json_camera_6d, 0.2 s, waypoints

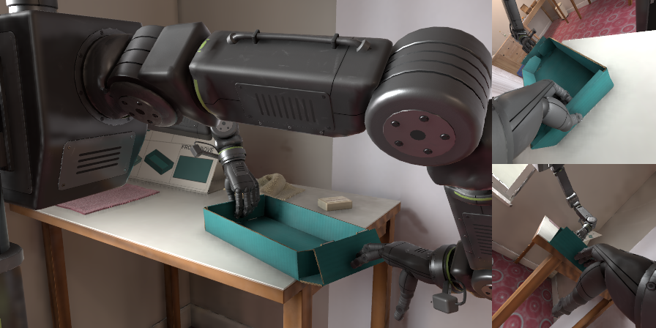R 208 196 700, -31 73 61, -50 -67 55, 81, tips 13 -11 103, 18 89 104, 3 90 106, -10 90 102, -24 88 86. L -23 112 1019, -5 95 32, -48 -30 82, 3, tips 12 -33 103, 16 -49 104, 2 -48 104, -10 -47 100, -23 -50 91. Base. Camera 1082, -1 -98 -20
{"right": {"position": [0.208, 0.196, 0.700], "rotation": [-0.810, 0.131, -0.572, -0.498, -0.668, 0.553], "gripper": 0.081, "thumb": [0.013, -0.011, 0.103], "index": [0.018, 0.089, 0.104], "middle": [0.003, 0.090, 0.106], "ring": [-0.010, 0.090, 0.102], "little": [-0.024, 0.088, 0.086]}, "left": {"position": [-0.023, 0.112, 1.019], "rotation": [-0.875, 0.110, -0.472, -0.482, -0.301, 0.823], "gripper": 0.003, "thumb": [0.012, -0.033, 0.103], "index": [0.016, -0.049, 0.104], "middle": [0.002, -0.048, 0.104], "ring": [-0.010, -0.047, 0.100], "little": [-0.023, -0.050, 0.091]}, "base": [0.000, 0.000, 0.000]}

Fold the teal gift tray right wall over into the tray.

{"right": {"position": [0.213, 0.200, 0.694], "rotation": [-0.818, 0.127, -0.561, -0.493, -0.658, 0.569], "gripper": 0.081, "thumb": [0.013, -0.011, 0.103], "index": [0.018, 0.090, 0.104], "middle": [0.003, 0.096, 0.105], "ring": [-0.010, 0.090, 0.102], "little": [-0.024, 0.088, 0.086]}, "left": {"position": [-0.023, 0.119, 1.021], "rotation": [-0.875, 0.107, -0.472, -0.481, -0.301, 0.824], "gripper": 0.000, "thumb": [0.014, -0.062, 0.087], "index": [0.017, -0.030, 0.095], "middle": [0.003, -0.044, 0.103], "ring": [-0.010, -0.045, 0.098], "little": [-0.022, -0.050, 0.091]}, "base": [0.000, 0.000, 0.000]}
